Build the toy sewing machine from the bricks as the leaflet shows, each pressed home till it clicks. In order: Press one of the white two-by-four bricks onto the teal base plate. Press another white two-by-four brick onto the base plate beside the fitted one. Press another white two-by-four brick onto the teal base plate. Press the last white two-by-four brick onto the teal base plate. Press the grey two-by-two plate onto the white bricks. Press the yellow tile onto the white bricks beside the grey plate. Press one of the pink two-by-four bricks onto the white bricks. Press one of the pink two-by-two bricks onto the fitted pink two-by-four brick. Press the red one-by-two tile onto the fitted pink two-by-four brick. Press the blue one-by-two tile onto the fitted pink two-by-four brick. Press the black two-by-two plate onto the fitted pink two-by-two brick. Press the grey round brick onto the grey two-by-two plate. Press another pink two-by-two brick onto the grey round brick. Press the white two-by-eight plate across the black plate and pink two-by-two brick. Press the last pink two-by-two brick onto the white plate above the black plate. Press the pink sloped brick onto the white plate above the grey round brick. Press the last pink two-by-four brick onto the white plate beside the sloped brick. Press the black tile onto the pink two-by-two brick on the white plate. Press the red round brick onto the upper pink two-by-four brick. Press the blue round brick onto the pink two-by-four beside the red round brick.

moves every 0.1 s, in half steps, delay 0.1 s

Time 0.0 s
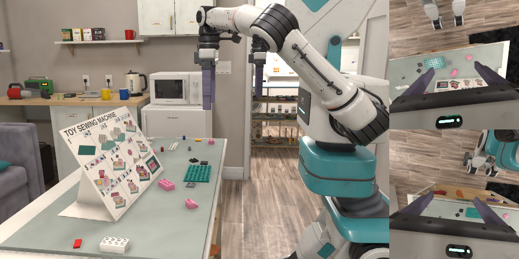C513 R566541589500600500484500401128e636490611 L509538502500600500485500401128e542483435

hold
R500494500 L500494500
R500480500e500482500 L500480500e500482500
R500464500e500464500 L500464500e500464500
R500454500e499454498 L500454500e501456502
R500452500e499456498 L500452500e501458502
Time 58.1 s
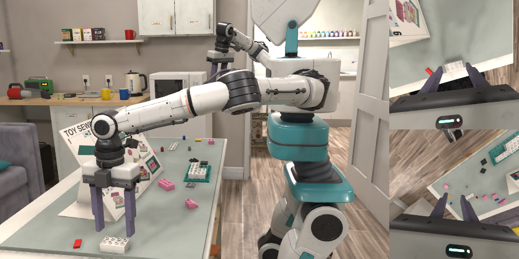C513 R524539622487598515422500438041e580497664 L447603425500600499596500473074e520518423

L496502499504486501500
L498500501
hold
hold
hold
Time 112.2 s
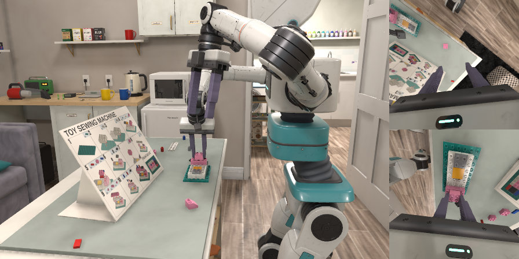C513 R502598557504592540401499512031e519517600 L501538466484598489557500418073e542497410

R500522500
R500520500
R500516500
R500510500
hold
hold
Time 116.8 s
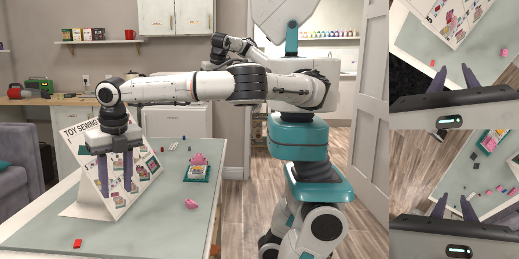C513 R521545613489597523409499459041e569493658 L439589438488598513571499571049e521515421

R518464553497480497500 L416558465509434514500
R513474538497480497500 L426550468507436514500
R507484521497482497500 L438538473505440515500
R503492509499482496500 L455526479503444516500
R501498504499482496500 L470516487501446515500
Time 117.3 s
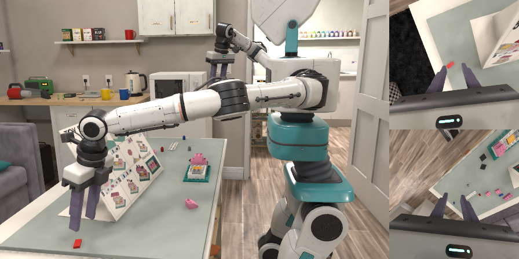C513 R524539621488598517417500444041e578498663 L423601431472596508526499597049e515523428

R501500502497488499500 L484506491500448513500
L489500493500448513500e508480491
R500500500500498500500 L494500496499460511500e505476496
L497500499500480506500
hold
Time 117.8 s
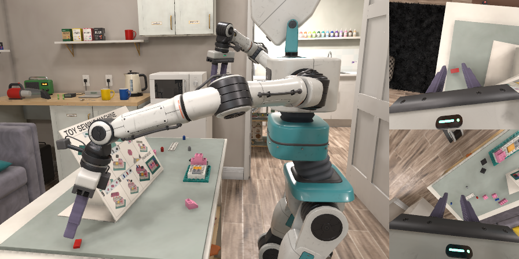C513 R524539622488598515422500437041e579499664 L419603429461592494484500599049e517519426

hold
hold
hold
L500522500
L498542501499500498500
L496542501
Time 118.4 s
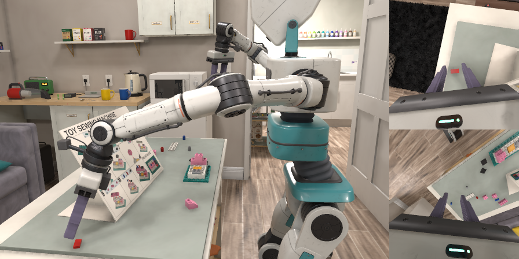C513 R524539622488598515422500438041e579499664 L419606429462592493483500598049e516521427

L498528501
L500516500
hold
L498502501
L500502500500500500460
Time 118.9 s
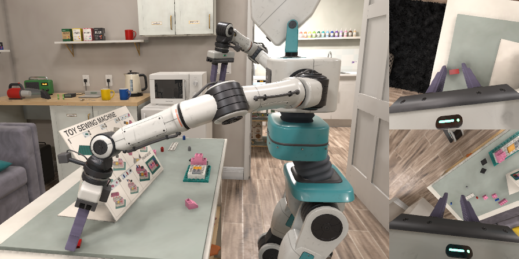C513 R524539622488598515422500438041e579499664 L419611429462592493483500598049e515524428

L500502500500500500460
L502500499500500500460
hold
hold
L500500500500500500469
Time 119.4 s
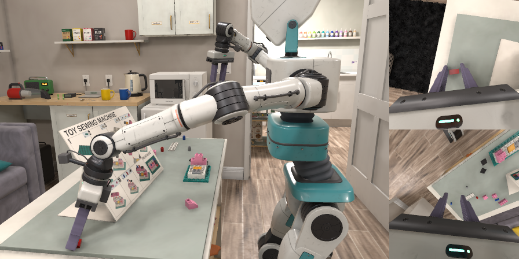C513 R524539622488598515422500438041e579499664 L419611429462592493483500598031e515524428

hold
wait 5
L512484498500510500500
L530470500500524500500
L558464516500538500500
L581466538500548500500
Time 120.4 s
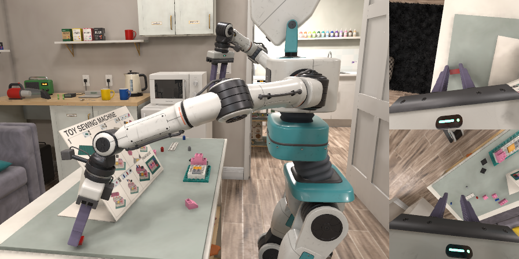C513 R524539622488598515422500438041e579499664 L423607429461592497494500600031e522520420

L590470558502554499500
L588474572501556497500
L585478581501558497500
L580480585501562497500
L578482587501566497500
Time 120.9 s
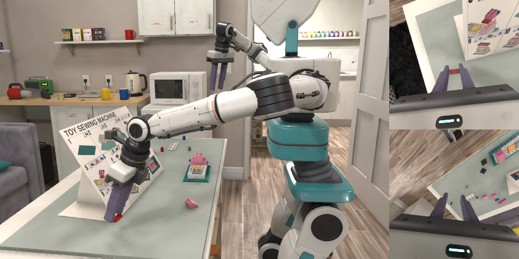C513 R524539622488598515422500438041e579499664 L446600447465592517544501590031e538518407

L579484589501568497500
L578484592502570499500e509496495
L578486592500572500500e495492504
L574486593499574498500e484490510
L574488593501576497500e472490518
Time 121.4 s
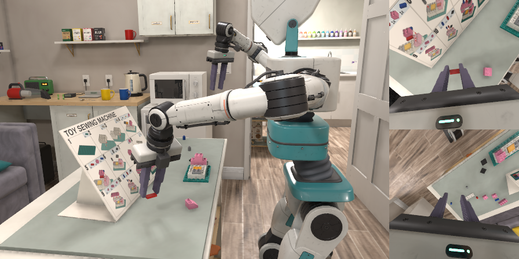C513 R524539622488598515422500438041e579499664 L467595471482592534590501544031e539517406

L574488593501578497500e460494526
L573488591500578500500e454494533
L571488592500576500500e448486541
L569490591501574497500
L567490591499574498500
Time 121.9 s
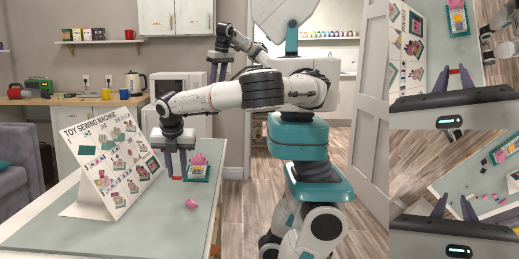C513 R524539622488598515422500438041e579499664 L487592496510592537597500474031e526514417

L564490590500574500500
L561492591502570499500
L559494592502566499500
L555494593500564500500e443492604
L551494595500562500500e449490617
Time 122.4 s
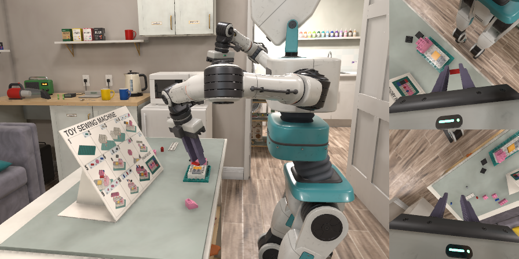C513 R524539622488598516422500438041e579499664 L504590521531592523559500420031e509513441

L546498596502558499500
L539502597502556499500
L527504597502554499500
L515512592501552502500
L496524569501544502500
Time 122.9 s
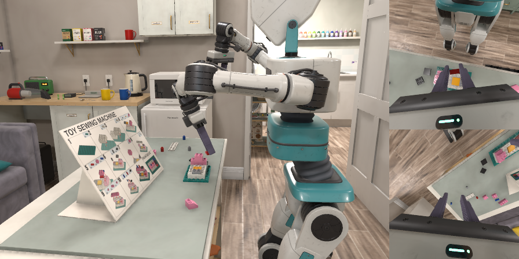C513 R524539622488598516422500438041e579499664 L514590549539592501504499400031e501516476

L485532543501532502500
L487532517503516501500
L495526504
L499516498
L500508500500500500500
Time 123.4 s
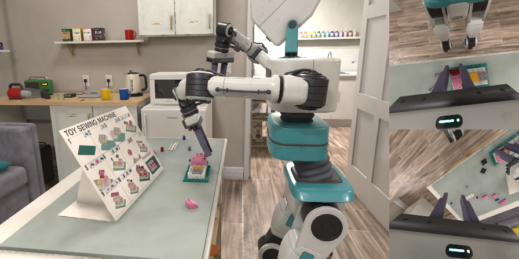C513 R524539622488598515422500438041e579499664 L512597555539592496489500401031e502521486

hold
hold
hold
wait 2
L494500500
L489502499
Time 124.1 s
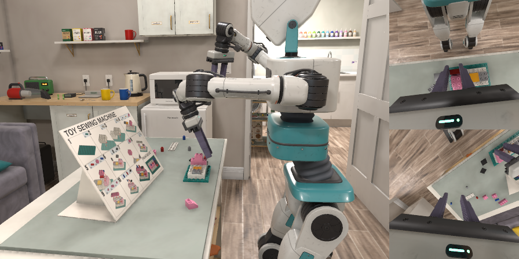C513 R524539622488598515422500438041e579499664 L512598555539592496489500401031e502521486

L491504499
L496506499
hold
L500506500
L500508500
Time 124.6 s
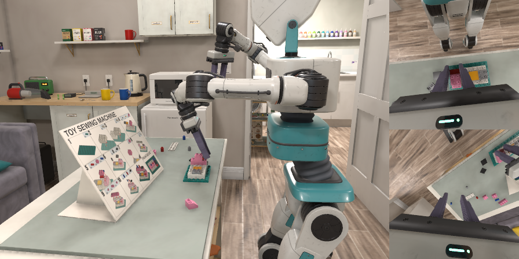C513 R524539622488598515422500438041e579499664 L510599555539592496489500401031e502522486

L501512502
L501516502
L500518500
hold
hold
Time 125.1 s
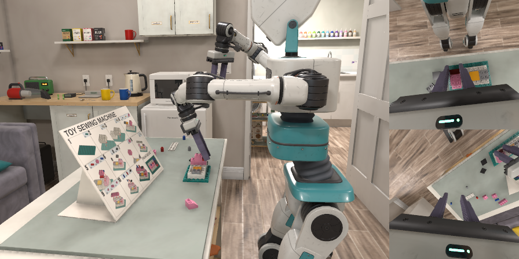C513 R524539622487598515422500438041e579499664 L510600555539592496489500401031e502523487

L500506500e501494502
L500500500
hold
hold
hold
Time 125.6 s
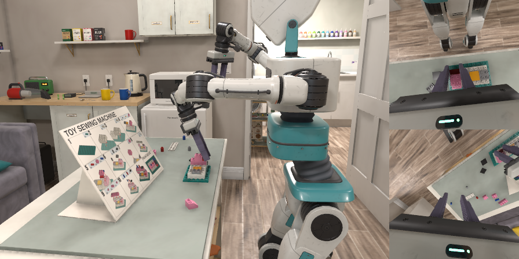C513 R524539622488598515422500438041e579499664 L510600555539592496489500401031e502522487

L500500500500500500510
hold
hold
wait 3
L500486500
L500462500
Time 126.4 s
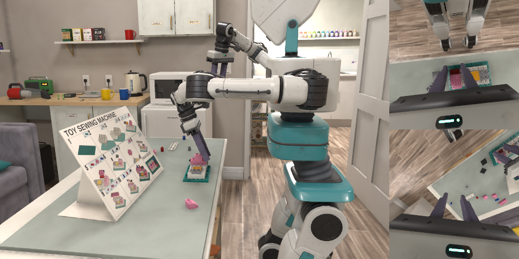C513 R524539622488598515422500438041e579499664 L510599555539592496489500401041e502521487

L499440485499498503500
L498428463500492506500
L493426437501488510500
L492430420501486510500
L491436412499486511500e515448400
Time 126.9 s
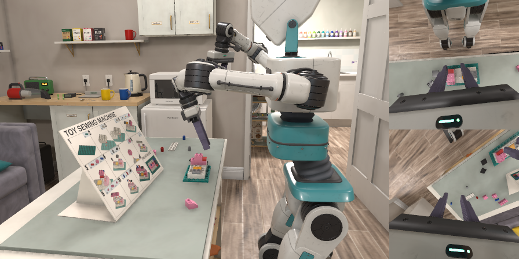C513 R524539622488598515422500438041e579499664 L509583545533594499495500400041e502509470

L490440408500486513500e525450399
L491444406498484513500
L490444404498482511500
L489444405496482514500
L488446403496482514500
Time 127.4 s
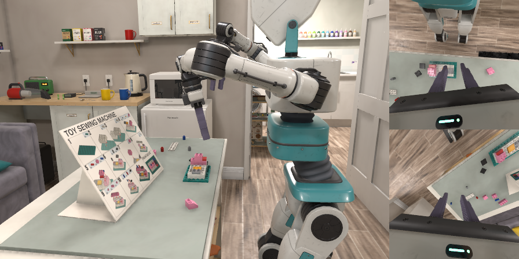C513 R524539622488598515422500438041e579499664 L506566518519598503512501401041e512499443

L490448402496480514500e557478413
L490448402494480515500
L489448400494480515500
L487448401493480515500
L487448401493480515500
